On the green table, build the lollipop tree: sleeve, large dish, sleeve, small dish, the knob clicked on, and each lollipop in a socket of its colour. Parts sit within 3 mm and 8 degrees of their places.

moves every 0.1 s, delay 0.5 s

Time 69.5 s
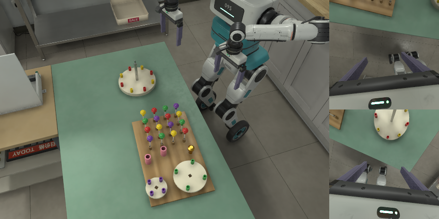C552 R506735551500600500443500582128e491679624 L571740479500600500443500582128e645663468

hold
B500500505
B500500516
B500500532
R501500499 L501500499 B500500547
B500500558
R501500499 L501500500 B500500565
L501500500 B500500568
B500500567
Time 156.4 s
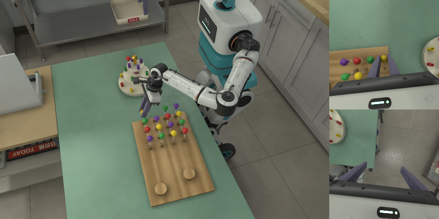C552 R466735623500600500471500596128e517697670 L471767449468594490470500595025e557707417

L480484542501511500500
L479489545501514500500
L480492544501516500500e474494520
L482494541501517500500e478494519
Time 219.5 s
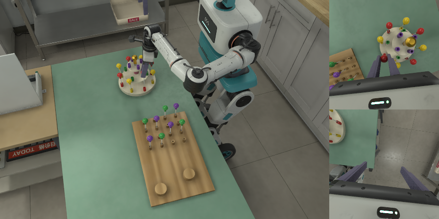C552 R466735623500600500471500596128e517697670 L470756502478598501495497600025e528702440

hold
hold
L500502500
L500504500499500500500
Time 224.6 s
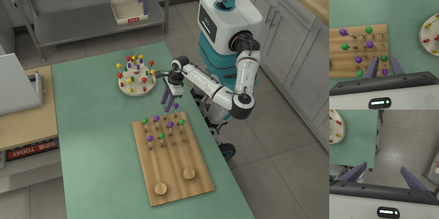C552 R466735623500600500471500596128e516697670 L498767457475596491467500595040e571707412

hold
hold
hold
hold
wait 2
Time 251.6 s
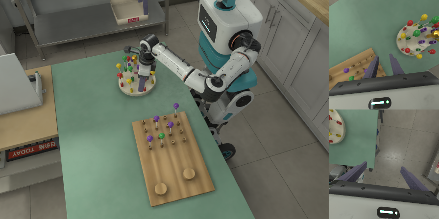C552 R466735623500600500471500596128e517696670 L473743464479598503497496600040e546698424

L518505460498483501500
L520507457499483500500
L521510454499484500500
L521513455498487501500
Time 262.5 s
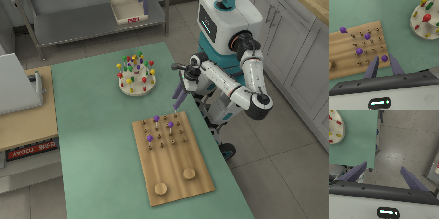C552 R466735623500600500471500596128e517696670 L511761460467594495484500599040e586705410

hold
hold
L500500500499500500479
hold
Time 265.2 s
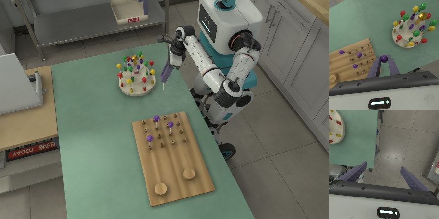C552 R466735623500600500471500596128e517696670 L493736483466594500501500600025e550692422

L469480538500510501500
L469481539501509501500
L469484538501507502500e481489537
L470491536500506502500e484490537
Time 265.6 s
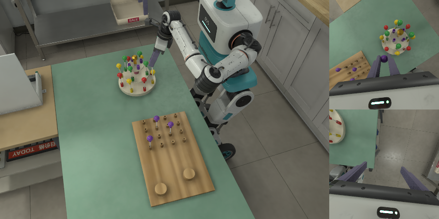C552 R466735623500600500471500596128e517696670 L479727500466594506518500598025e535687435

L473501533500504501500e486496534
L481516523
L489527511500501501500
L495527503
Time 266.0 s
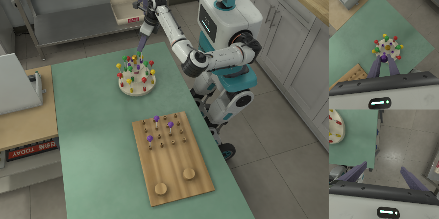C552 R466735623500600500471500596128e517697670 L464719520467594512533500594025e524682453

L499520500
L501511500
hold
hold
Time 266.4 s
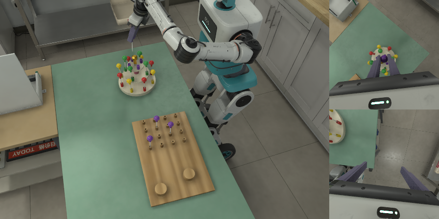C552 R466735623500600500471500596128e517696670 L455724530467594513537501593025e519684463

hold
L500504499500500499500
L500507500499500498500
L500509500
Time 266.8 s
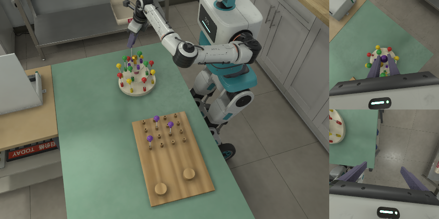C552 R466735623500600500471500596128e517696670 L455730530467593513538501593025e519687462

L499510500
L499510500
L499509500
L500508500
L500506499
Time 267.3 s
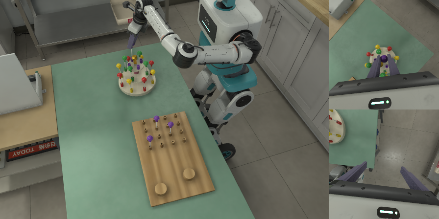C552 R466735623500600500471500596128e517696670 L455732530469594512538501593025e518688463

L500503499
hold
hold
L500501500500500499515
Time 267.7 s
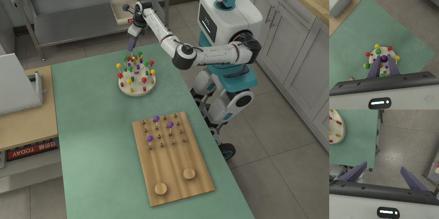C552 R466735623500600500471500596128e517696670 L455736530469594512538501593025e518691462

hold
hold
L500500500499500500500
hold
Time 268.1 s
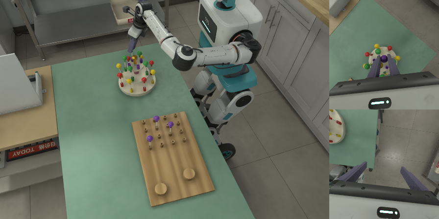C552 R466735623500600500471500596128e517696670 L455737530468594512538500593025e518691462

hold
L500496500
L500490500
L500483500
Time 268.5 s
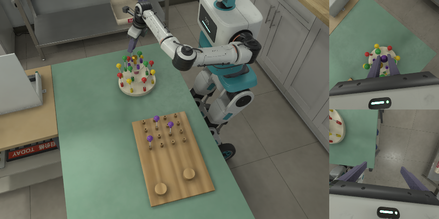C552 R466735623500600500471500596128e517696670 L455737530469594512538501593039e518691462

L500478499
L503479492
L508484481500498500500e509491483
L512493468501496501500e513495471
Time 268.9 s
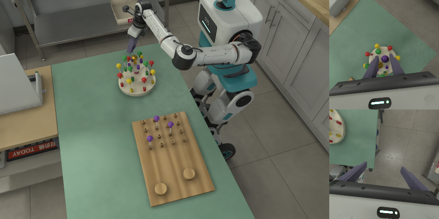C552 R466735623500600500471500596128e517696670 L455735530469594512538501593040e518690463

L515503458501494501500
L517510453500491500500
L517513452500488500500
L518515453500486501500
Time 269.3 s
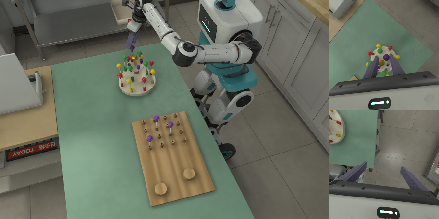C552 R466735623500600500471500596128e517696670 L457726524468594511536501593040e520686460

L518516453500485501500
L517515452500484501500e528508469
L517515452500483501500e530506471
L517515453500483501500e531506474
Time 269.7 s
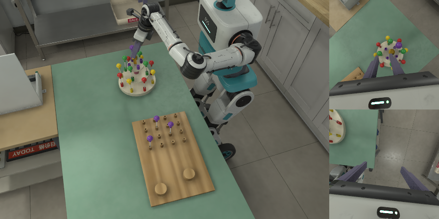C552 R466735623500600500471500596128e517697670 L463730506466594508524500597040e529689443

L517515452500483501500
L518515452499483501500
L518515452499484501500
L518516453499486501500
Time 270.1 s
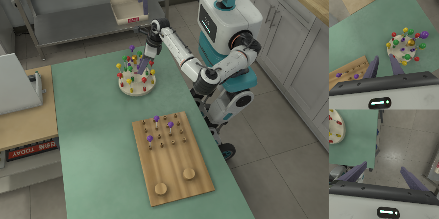C552 R466735623500600500471500596128e517696670 L471737485462593500500500600040e541693428

L518518453499488501500
L516521457500491501500
L514523462500493501500
L511523472499496500500
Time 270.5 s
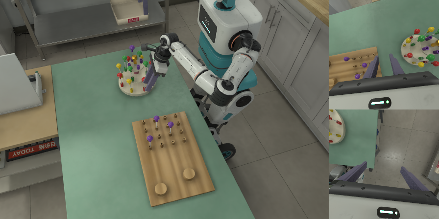C552 R466735623500600500471500596128e516697670 L479743464461592490474500597040e556697418

L506520485499498500500e514504498
L502513494e506500499
L501505498
hold
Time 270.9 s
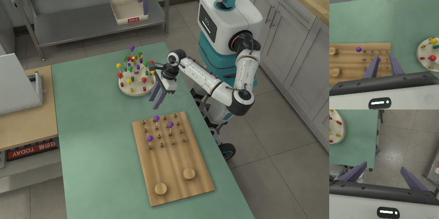C552 R466735623500600500471500596128e516697670 L486752445462591484460499592040e572703412

hold
L499500500
L499503500
L499509500
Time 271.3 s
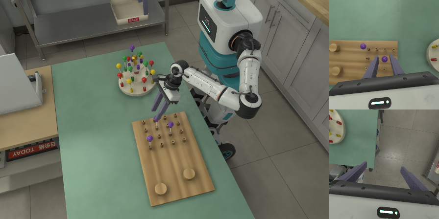C552 R466735623500600500471500596128e517696670 L488758440462591482459500591040e576704411

L500514500
L500517500
L500517500
L500516500
L500511500
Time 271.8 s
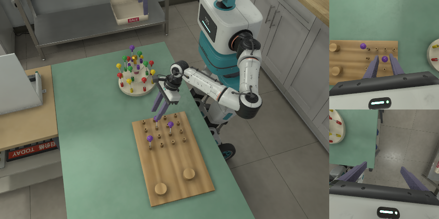C552 R466735623500600500471500596128e517696670 L487760440462591482459500591040e576704411

L500505500
hold
hold
L500499500500500500479
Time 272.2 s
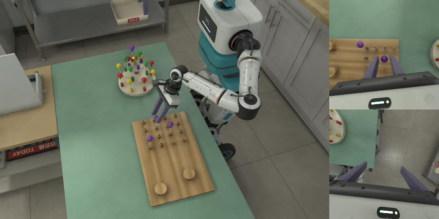C552 R466735623500600500471500596128e517696670 L487767440462591482458500591040e576707411

hold
hold
hold
hold
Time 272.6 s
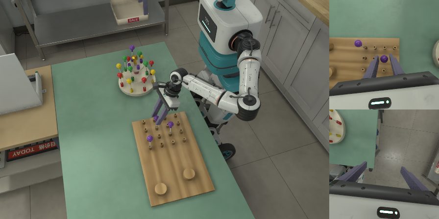C552 R466735623500600500471500596128e517696670 L487769440462591482459500591040e576707411

hold
hold
hold
L500493500
L500486500
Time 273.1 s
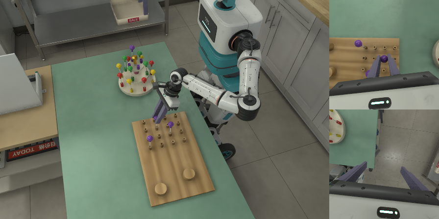C552 R466735623500600500471500596128e517696670 L487769440462591482459500591025e576707411

L500481500
L499477502
L495472510500501500500
L491469519500503500500
L485470529500506499500e473486507
L481473537501508499500
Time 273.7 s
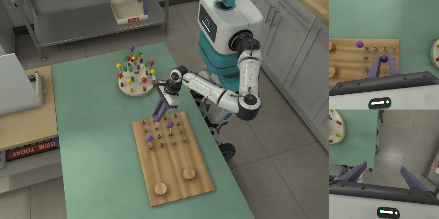C552 R466735623500600500471500596128e517696670 L487763440462591482459500591025e576706411

L479476542501511499500
L479478544501514499500
L479480544500516499500
L479481544500516499500
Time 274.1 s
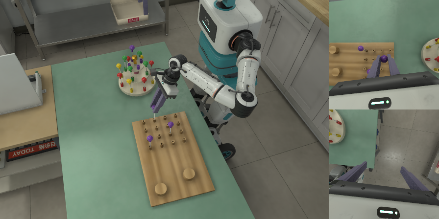C552 R466735623500600500471500596128e517697670 L484751448461591485463500593025e568701413

L479481543501517498500
L480481542501517498500e471487523
L480481542500517499500e473485525
L479481543500517499500
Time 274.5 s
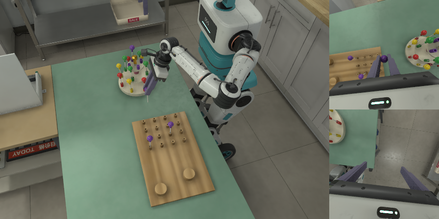C552 R466735623500600500471500596128e516697670 L473740470461592494486500599025e552696420

L479481544500516499500
L479481544500515499500
L479484544500512500500
L479489543500510500500
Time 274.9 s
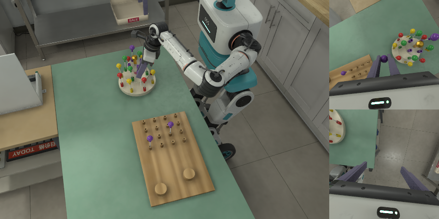C552 R466735623500600500471500596128e516697670 L464731489464593504512500599025e538691431

L482500537500507500500
L486511528500504501500
L492517515e495505508
L497517505501501500500
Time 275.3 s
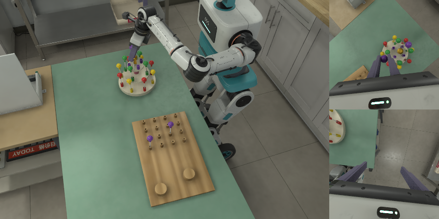C552 R466735623500600500471500596128e516697670 L455724509468594511532500595025e526686447

L500510501
hold
hold
hold
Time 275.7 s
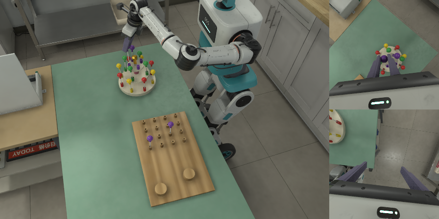C552 R466735623500600500471500596128e516697670 L450728519468594513538500593025e520687458

L500502499499500500500
L499504499
L500507500499500501500
L500509500
L500509499
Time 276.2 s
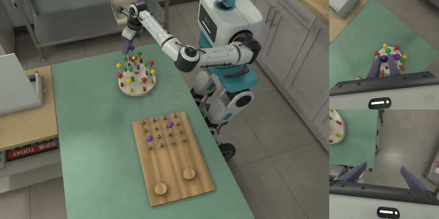C552 R466735623500600500471500596128e517697670 L450730519469594514538499592025e520688457

L501509499
L501509499
L500507500
L500503500
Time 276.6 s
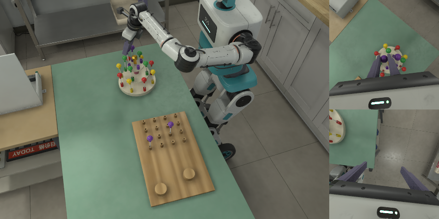C552 R466735623500600500471500596128e517697670 L450733519468594512538501592025e520689457

hold
hold
L500500500500500500515
hold
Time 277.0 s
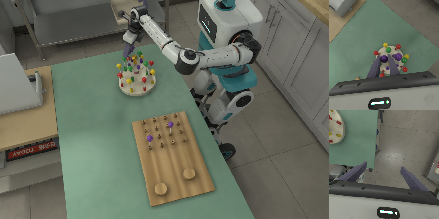C552 R466735623500600500471500596128e517697670 L450736518468594512538501593025e520691456

hold
hold
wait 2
L500498500
L500492500
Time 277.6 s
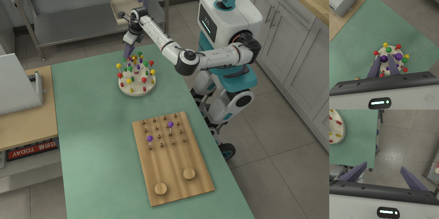C552 R466735623500600500471500596128e517697670 L450737518468594512538501593038e520691456

L500485500
L501479499
L503476495500499499500
L510482483500498499500
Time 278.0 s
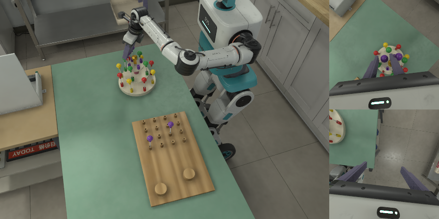C552 R466735623500600500471500596128e517697670 L450737518468594512538501593040e520691456

L518491471500496500500e516494472
L525501460500493500500
L528509455500490499500
L529514454500486498500
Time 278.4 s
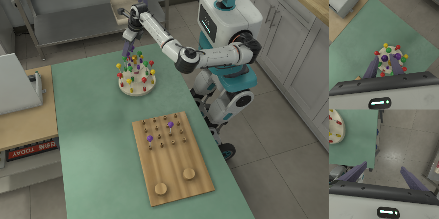C552 R466735623500600500471500596128e517697670 L451728518468594512537501593040e521687457

L529515454500484498500
L528516455500483497500
L528516456500482497500
L527515457499481497500e529505476
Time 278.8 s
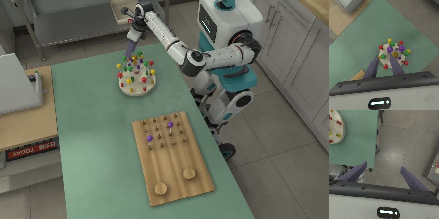C552 R466735623500600500471500596128e517697670 L461727501467594509528501596040e530688442

L526514458499481497500e530504478
L526513458500482498500e531506480
L527515458500482498500e533508481
L528515457501482498500e535508483
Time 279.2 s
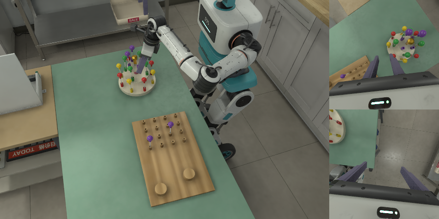C552 R466735623500600500471500596128e517697670 L472733484468595502506500600040e542692427

L529515456501483498500e539507484
L529516455500485498500e540510486
L529518456500486498500e540510489
L526522459500489498500
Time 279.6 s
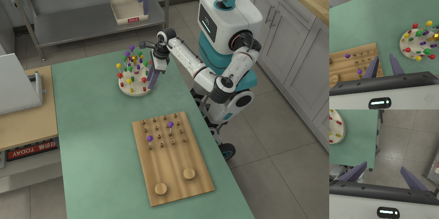C552 R466735623500600500471500596128e517696670 L483740465471596493477500597040e557695418

L522525466500493499500
L515523478
L507518489500499500500
L502510496
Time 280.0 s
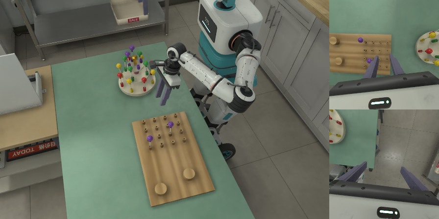C552 R466735623500600500471500596128e517697670 L496747445476596488454500589040e575699411

hold
hold
L500500500
L500501500
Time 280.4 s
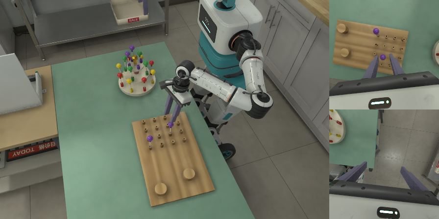C552 R466735623500600500471500596128e517697670 L505758432478597486446500584040e587703410

L500506500
L500512500
L500516500
L500518500
L500517500
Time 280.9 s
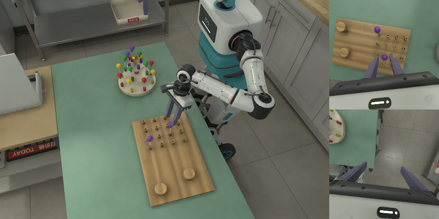C552 R466735623500600500471500596128e517697670 L505758432478597486446500584040e587703410

L500514500
L500508500
hold
L500500500
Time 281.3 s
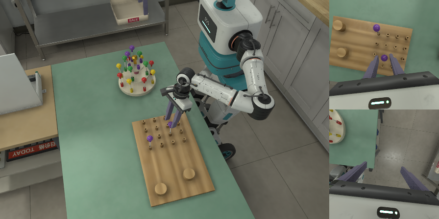C552 R466735623500600500471500596128e517697670 L505765432479597486446500584040e587704410

L500500500500500500479
hold
hold
hold
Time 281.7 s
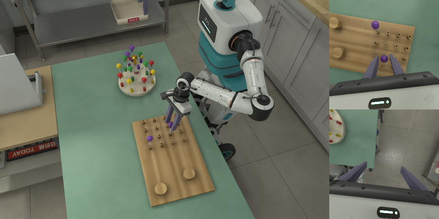C552 R466735623500600500471500596128e517697670 L505769432478597486446500584040e587705410

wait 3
L500500500500500500493
L500500500500500500504
hold
hold
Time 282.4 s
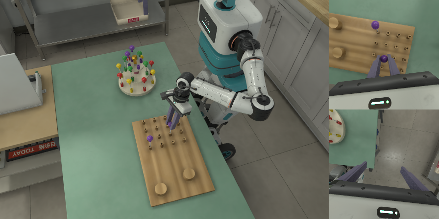C552 R466735623500600500471500596128e517697670 L505769432478597486446500584026e587705410

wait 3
L500493500
L500485500
L500479500
L499475502
L495471512500502499500
L489468524500504500500e475489503
L485471536500507500500e469486504
L482475543501510500500
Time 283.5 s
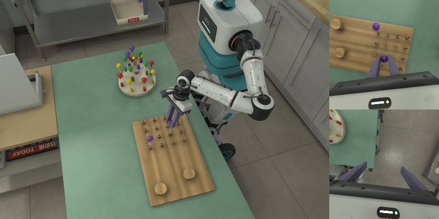C552 R466735623500600500471500596128e517697670 L505762432478597486446500584026e587704410

L480479546501513500500
L480481547501516501500
L481483546501517501500
L482484544502518501500
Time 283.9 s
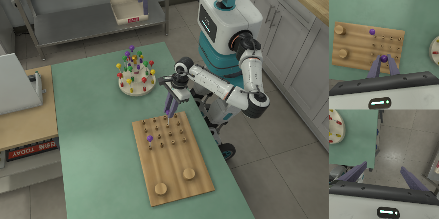C552 R466735623500600500471500596128e517696670 L500749444477597488453500588026e578700411

L482484542502518501500
L483485541502518501500e473489516
L483485541502518501500
L483485541502518501500
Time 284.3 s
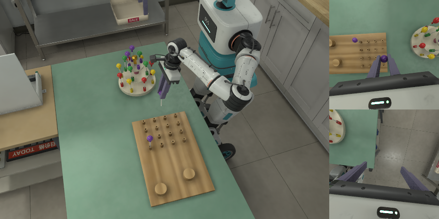C552 R466735623500600500471500596128e517696670 L491741465475597495475499597026e561696416

L483484542502518500500
L483484543501518500500
L482483545501518501500
L481483547502517501500
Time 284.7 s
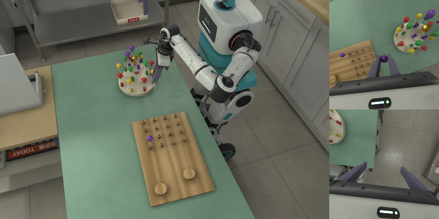C552 R466735623500600500471500596128e517697670 L484734483474596505503496600026e548692423

L481485548502514500500
L481490547501511500500e477491536
L483501541501508501500e482494531
L487512532501505501500
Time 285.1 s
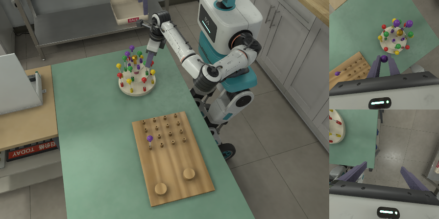C552 R466735623500600500471500596128e517697670 L476726503477596513530494595026e535688435

L492518518
L497518507501501501500
L500511501
L500503499500500500500
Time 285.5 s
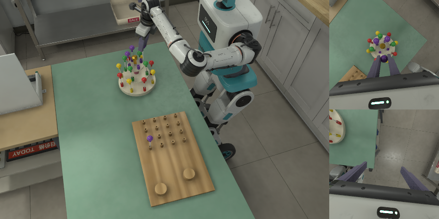C552 R466735623500600500471500596128e517696670 L468724522480596518545493589026e524685451

L500500499
hold
hold
L500501500
